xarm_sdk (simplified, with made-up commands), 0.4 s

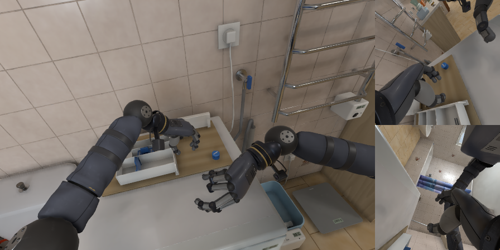R 421 10 129, 49 79 -37, -82 56 12, 64, tips 15 7 124, 24 87 125, 7 86 125, -10 40 66, -22 39 59. L 611 -9 85, 11 -3 -99, 0 100 -3, 38, tips 15 -20 124, 24 -73 125, 6 -73 125, -10 -41 64, -22 -40 58. Base. Camera 183 99 548, 74 -22 -63, -38 -92 -12
right.set_servo_cartesian([420.6, 10.4, 129.3, 161.4, 67.3, -141.7])
right.set_gripper_position(568)
right.move_thumb(15.4, 7.3, 124.1)
right.move_index(23.7, 86.6, 125.4)
right.move_middle(6.6, 86.1, 125.4)
right.move_ring(-10.2, 40.1, 65.6)
right.move_little(-21.7, 39.3, 59.5)
left.set_servo_cartesian([611.2, -9.1, 85.3, -178.5, 6.2, -179.6])
left.set_gripper_position(334)
left.move_thumb(15.4, -20.3, 124.2)
left.move_index(24.1, -72.7, 125.1)
left.move_middle(5.9, -73.3, 125.1)
left.move_ring(-10.2, -40.6, 64.3)
left.move_little(-21.9, -39.6, 57.9)
base.move(0.0, 0.0, 0.0)

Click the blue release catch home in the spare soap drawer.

right.set_servo_cartesian([421.0, 10.0, 129.3, 161.4, 67.3, -141.7])
right.set_gripper_position(571)
right.move_thumb(15.4, 7.2, 124.1)
right.move_index(23.2, 86.5, 125.2)
right.move_middle(6.6, 86.2, 125.5)
right.move_ring(-10.2, 40.0, 65.6)
right.move_little(-21.5, 38.8, 59.1)
left.set_servo_cartesian([590.3, -100.6, 75.7, -179.8, 0.6, -171.1])
left.set_gripper_position(338)
left.move_thumb(15.4, -20.4, 124.2)
left.move_index(24.1, -72.8, 125.0)
left.move_middle(5.8, -73.4, 125.0)
left.move_ring(-10.2, -40.6, 66.3)
left.move_little(-20.9, -39.6, 59.2)
base.move(0.1, 0.0, 0.0)
